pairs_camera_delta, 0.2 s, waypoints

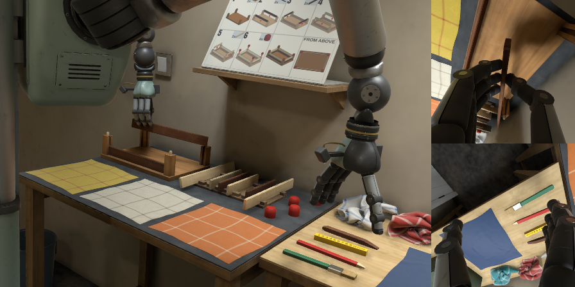R 260 131 882, -9 97 24, -47 -25 85, 126, tips 0 -75 145, 23 74 147, 0 74 147, -23 74 147. L -252 -80 1629, 1 99 13, 25 -13 96, 2, tips 0 11 144, 23 -8 146, 0 -9 147, -23 -9 146. Base. Camera 480, 9 -97 -24

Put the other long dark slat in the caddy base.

R: position x=+0 y=+0 z=+0 rotation rx=+0.1 ry=+0.0 rz=+0.0 | L: position x=+6 y=-12 z=+54 rotation rx=-1.9 ry=+12.1 rz=+2.5 grip=-2 thumb thumb_x=+0 thumb_y=-20 thumb_z=-10 index index_x=+0 index_y=+10 index_z=-4 middle middle_x=+0 middle_y=+12 middle_z=-5 ring ring_x=+0 ring_y=+10 ring_z=-4 | base forward=+0 left=+0 turn_left=+0.0
